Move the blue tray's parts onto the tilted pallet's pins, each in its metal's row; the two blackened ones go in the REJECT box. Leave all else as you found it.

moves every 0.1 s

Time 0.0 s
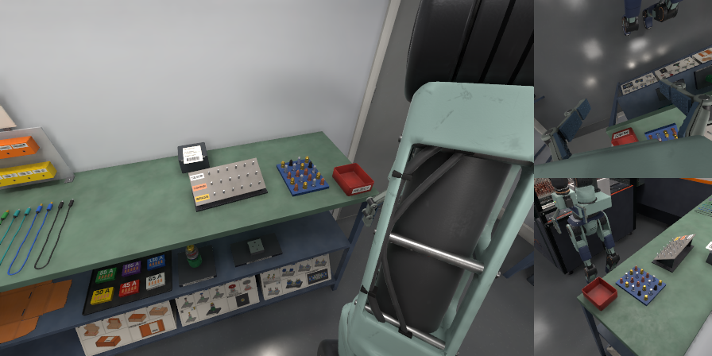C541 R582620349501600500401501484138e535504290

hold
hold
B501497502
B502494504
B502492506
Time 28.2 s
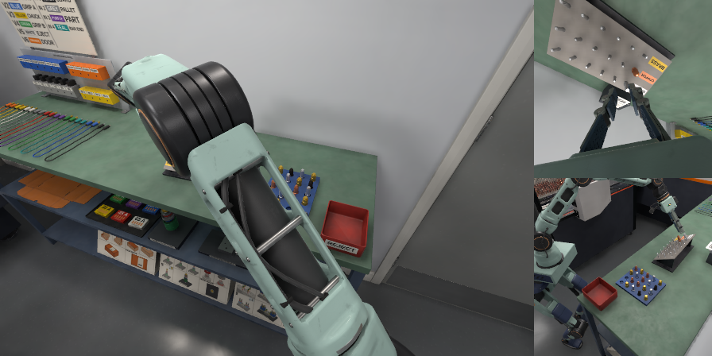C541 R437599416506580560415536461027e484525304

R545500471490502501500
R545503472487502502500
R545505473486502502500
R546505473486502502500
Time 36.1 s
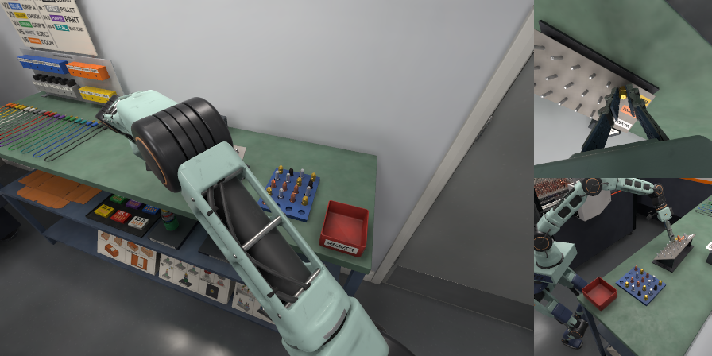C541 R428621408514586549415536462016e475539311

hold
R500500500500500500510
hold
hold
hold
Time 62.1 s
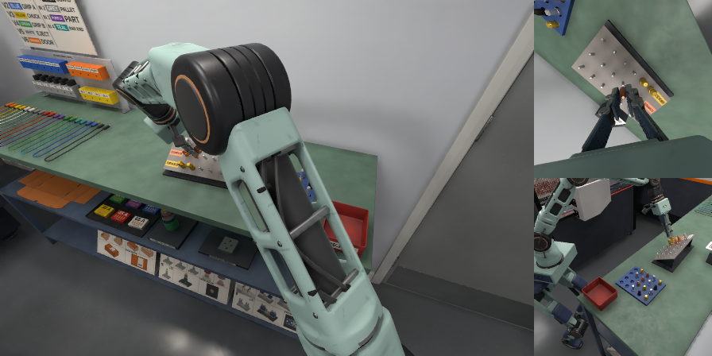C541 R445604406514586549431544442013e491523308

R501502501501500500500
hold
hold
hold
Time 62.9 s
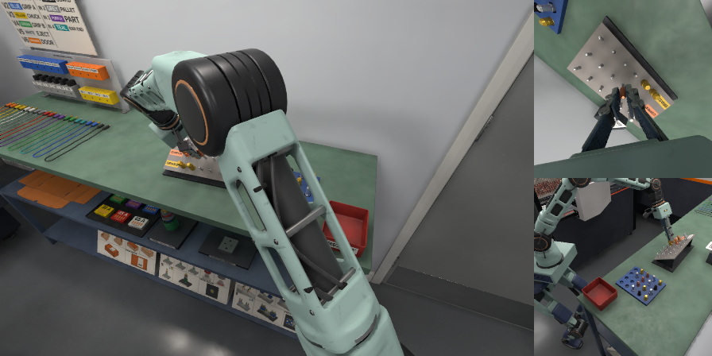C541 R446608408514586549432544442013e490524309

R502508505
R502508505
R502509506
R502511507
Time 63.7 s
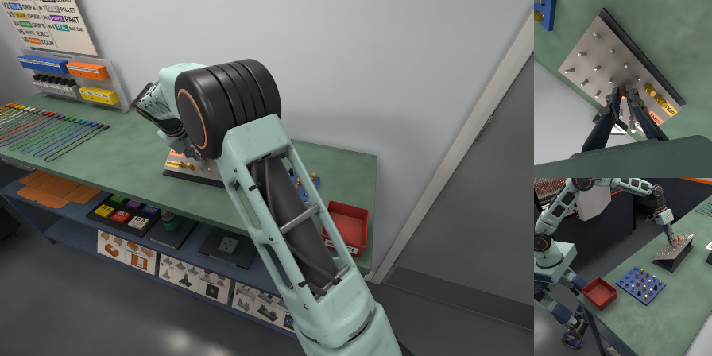C541 R447615412514585550431545443013e489528312

hold
hold
R500500500500500500513
hold
hold
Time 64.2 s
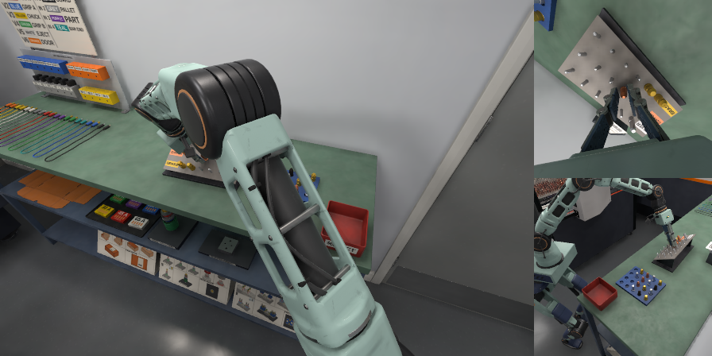C541 R447615412514585550431545443025e489528312

hold
hold
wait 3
R499493496
R498485491
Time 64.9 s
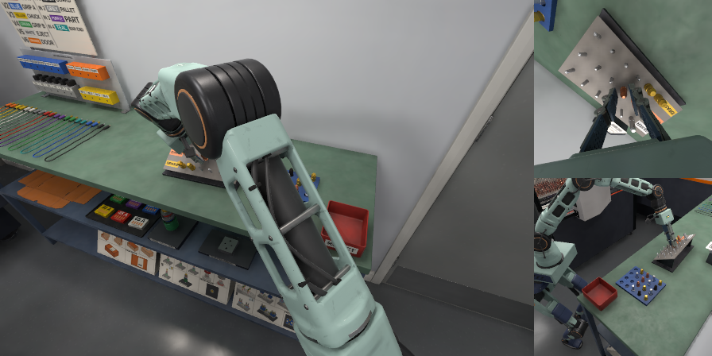C541 R447615412514585550431545443027e489527311

R500475483
R507470478498501500500
R524476475495503502500
R540487476492505504500
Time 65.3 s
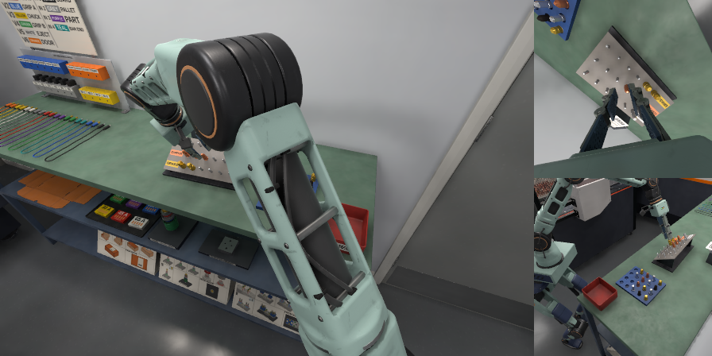C541 R451604403514587547430542443027e495519305

R550496478489507505500
R552500480487508506500
R552503482486508506500
R553505482486508506500
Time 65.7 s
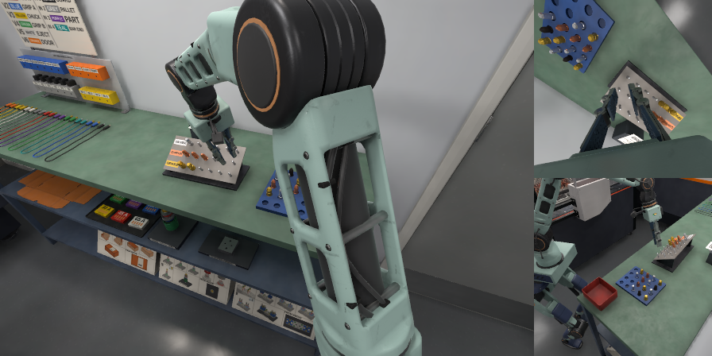C541 R470603395511594534422529444027e509511301

R553506483486509506500
R553508483486509506500
R552511484487508506500
R550514485488507505500
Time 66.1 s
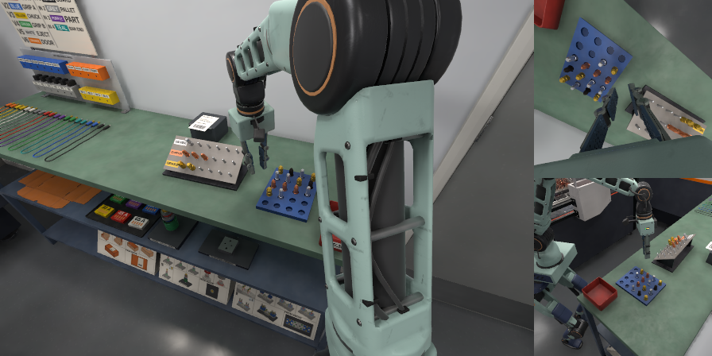C541 R496606387504599511413509452027e519509300

R543518486490506504500
R534522489493504503500
R520520494
R509516498499501500500
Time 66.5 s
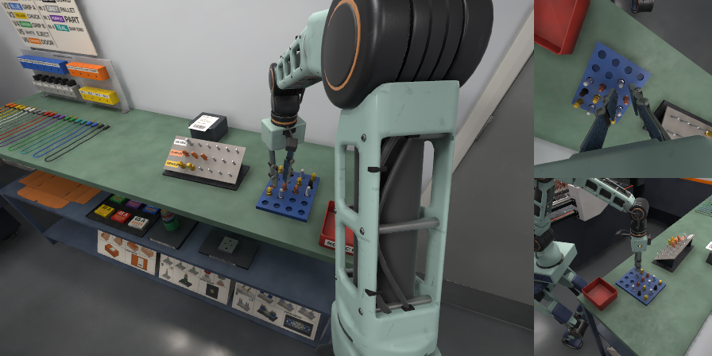C541 R510615383499600501410500456027e525510303

R503509499
hold
hold
hold
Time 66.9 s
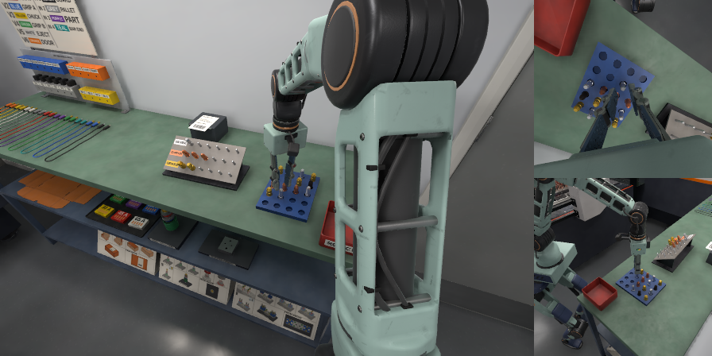C541 R511617382500600500410500457027e525510303

hold
R501504500
R501509501
R501514501
R501516500
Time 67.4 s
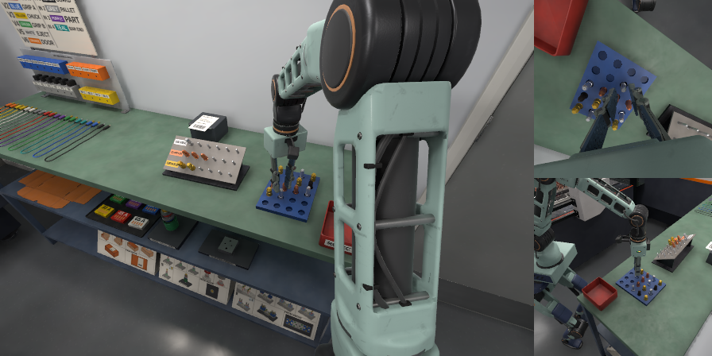C541 R511620383500600500410500457027e525511305

R501516500
R500514500
R500511500
R500507500
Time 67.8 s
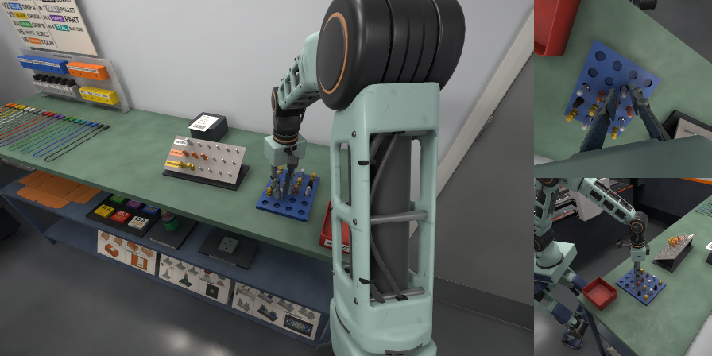C541 R512627383500600500410500457027e524513307

R500504500
hold
hold
R500499500500500500473
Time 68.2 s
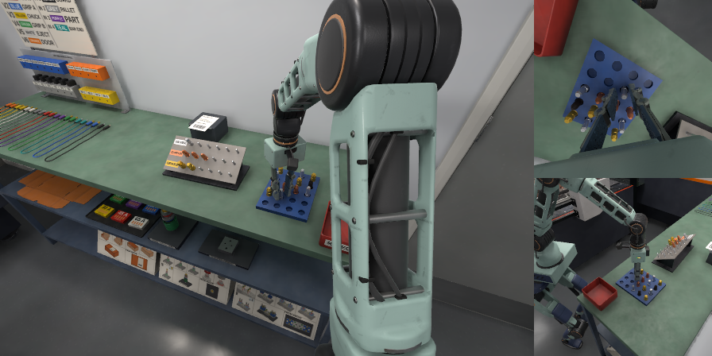C541 R512628383500600500410500457027e524513308

hold
hold
hold
hold
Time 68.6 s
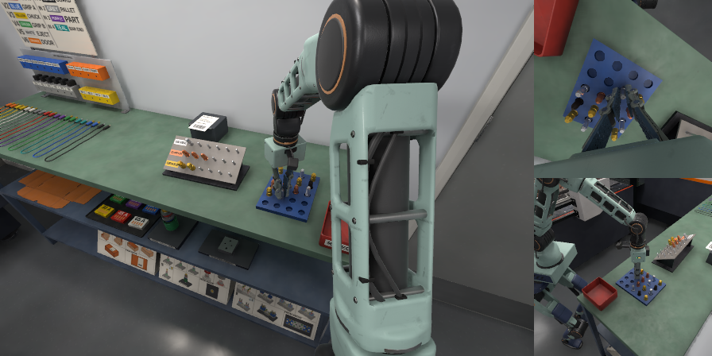C541 R512627383500600500410500457012e524513308

hold
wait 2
R500494500
R500485500
R500472500
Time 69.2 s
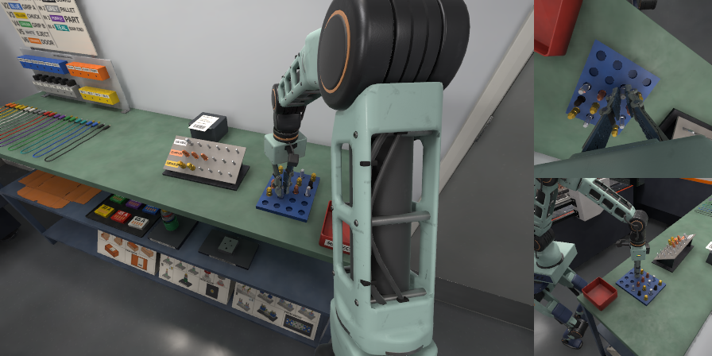C541 R512623383500600500410500457012e524512306

R498462500
R492456503501499499500
R483457507502499498500
R471464513505498497500
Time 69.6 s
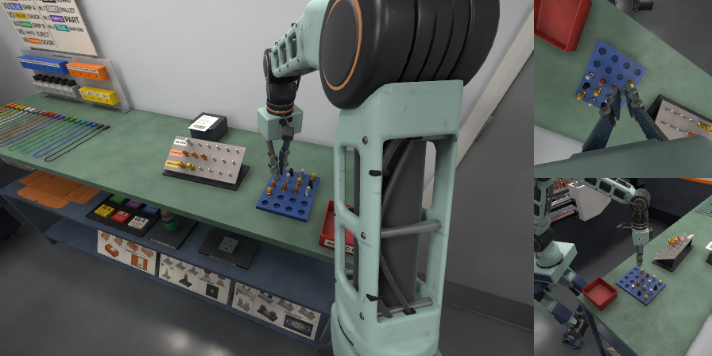C541 R507605385502600503410503456012e524509301

R462473517508497496500
R456481519511496496500
R454488519511496496500
R453492520511496496500
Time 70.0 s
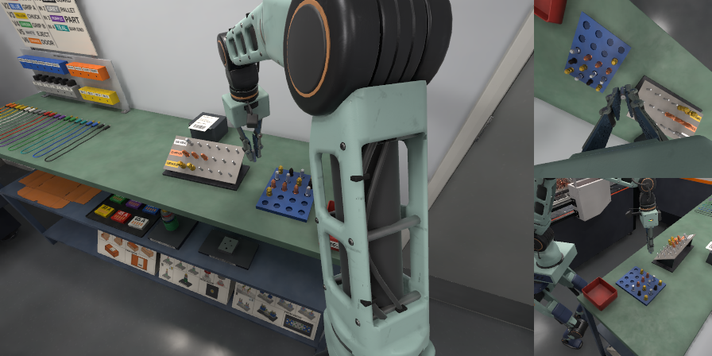C541 R488597393507598518413515452012e517510301

R452495521511496496500
R453497521511496496500
R453497521512496497500
R453498521512496497500
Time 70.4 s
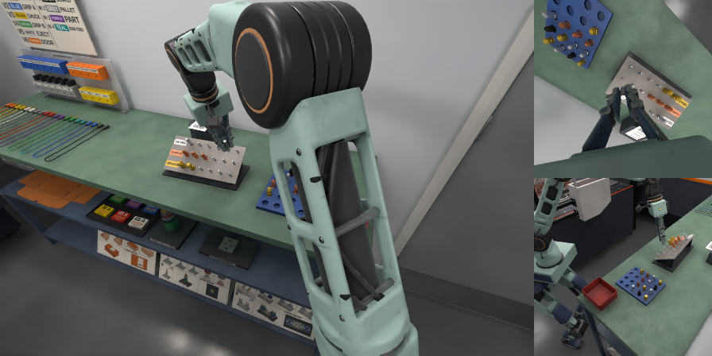C541 R467596402511593534417528451012e507514304

R453498521511496496500
R453499522511496496500
R455501522510496497500
R461503520508497498500
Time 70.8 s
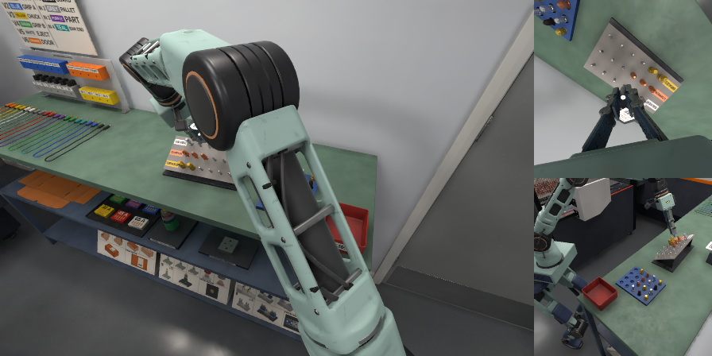C541 R449595410514587546421538451012e493523309

R468505518505498499500
R479507515
R490506511
R496504505
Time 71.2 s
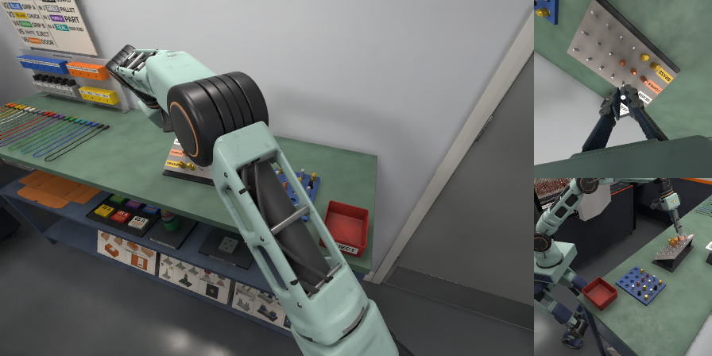C541 R439598416514585550423541452012e486532314

hold
hold
hold
hold
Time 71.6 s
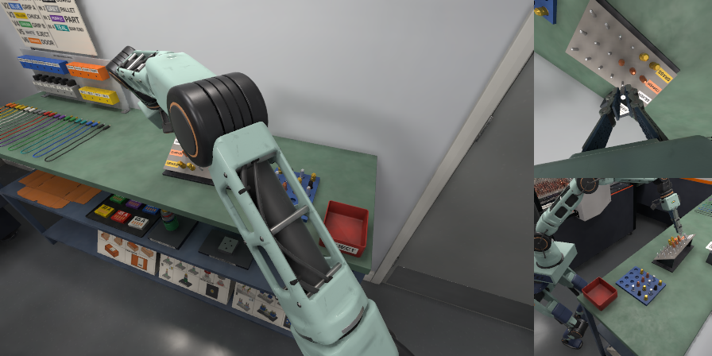C541 R439598416514585550423541452012e486532314

R502505504500500499500
R503510507
R503511507
R502509505
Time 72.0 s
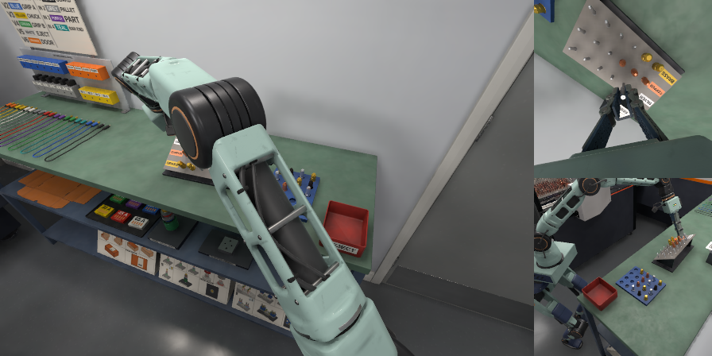C541 R440602418515585550423542452012e485534315

R501507504
R501508505
R502510506
R503512507
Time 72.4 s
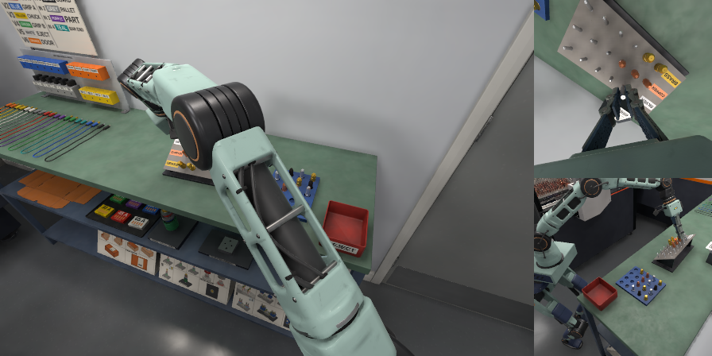C541 R441606421515585550423542452012e485536317

R502510506
R501507504
R501503502
hold
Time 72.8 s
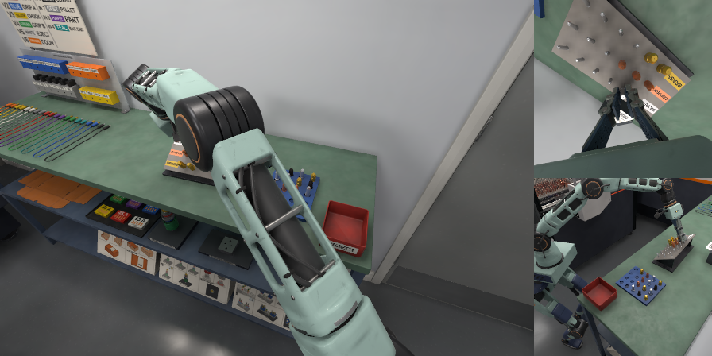C541 R441609423515585550423542452012e485537319

hold
R500500500500500499515
hold
R500500500
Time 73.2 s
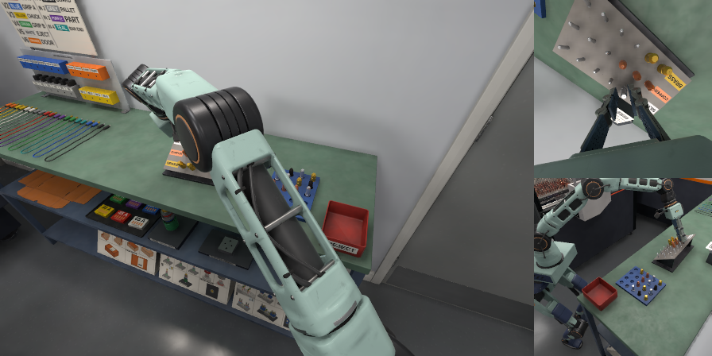C541 R441609423515585550423542452027e484538319

hold
hold
hold
R499493496
R498486491
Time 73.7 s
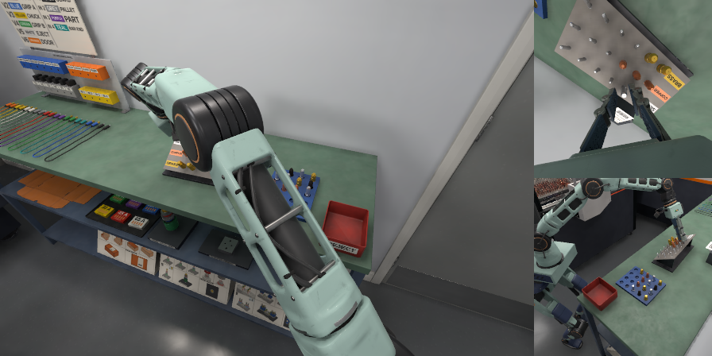C541 R441608422515585550423542452027e484537318

R503478483
R511476477499501501500
R527484474495503503500
R541496473491505504500
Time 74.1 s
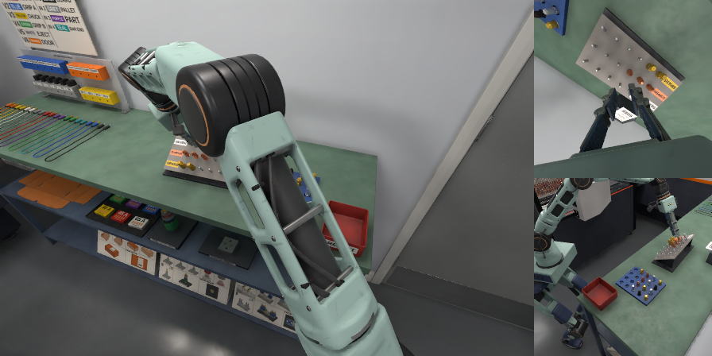C541 R446599413514586548422540452027e490526311

R550503474488507505500
R550505473487508506500
R550507474486509506500
R550508475486509506500
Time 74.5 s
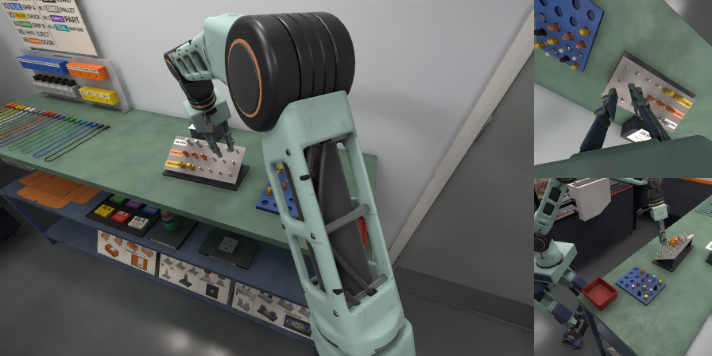C541 R470601401511595529413523457027e504516307

R550510476486508506500
R549511476486508506500
R547514477486508506500
R545518478487508506500
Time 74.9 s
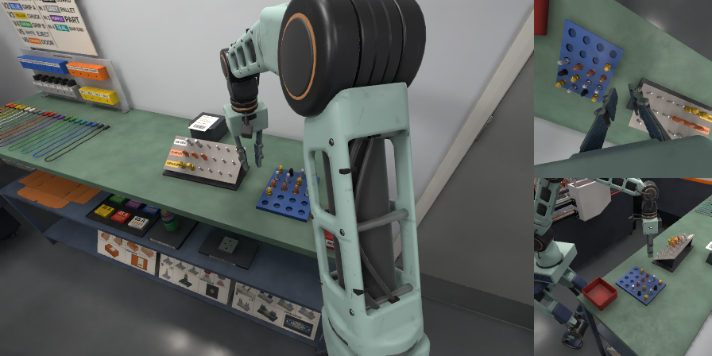C541 R491607390504600509407506464027e516512305

R538523482490506505500
R529525486493504503500
R517522492
R507516496
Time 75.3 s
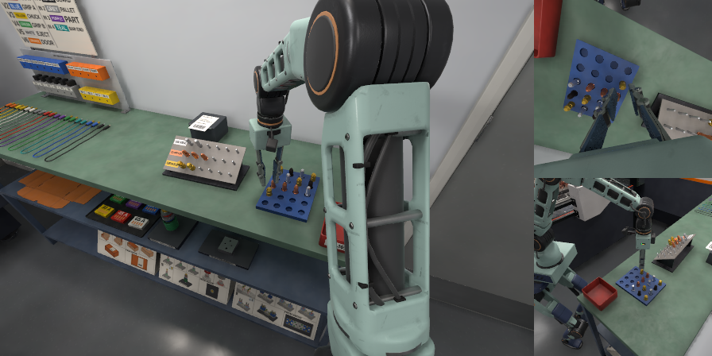C541 R502617385500600500405500469027e521512306

R502509499
hold
hold
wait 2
R500504500500501500500
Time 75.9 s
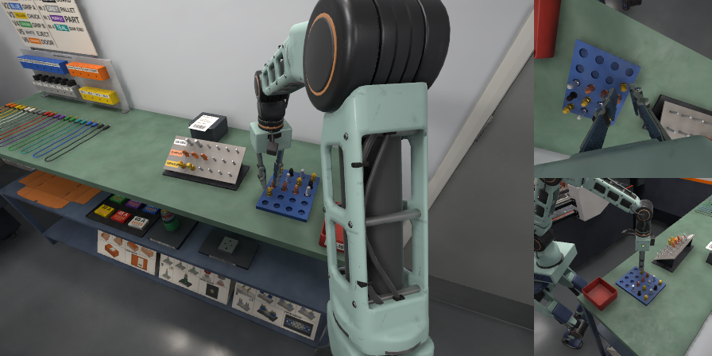C541 R502618385500600500405500469027e521512307

R501509500
R501515500
R500517500
R500516500
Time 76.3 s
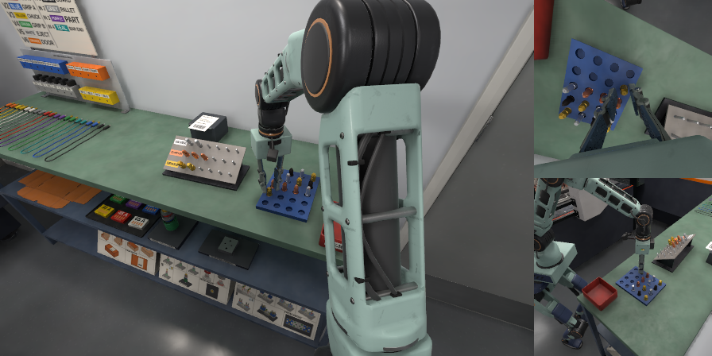C541 R503623385500600500405500469027e521514309

R500514500
R500511500
R500507500
R500503500
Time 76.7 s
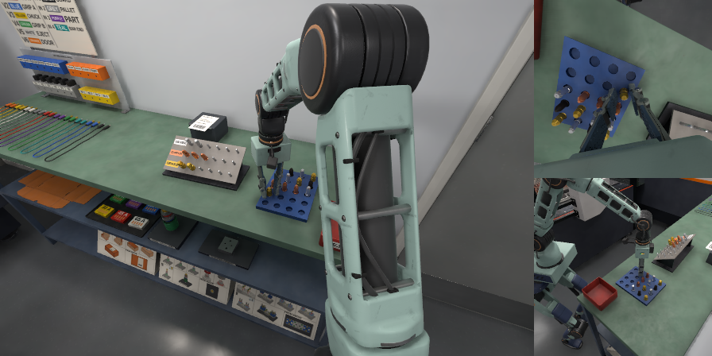C541 R503629385500600500405500469027e521515311

hold
hold
R500500500499500500473
hold
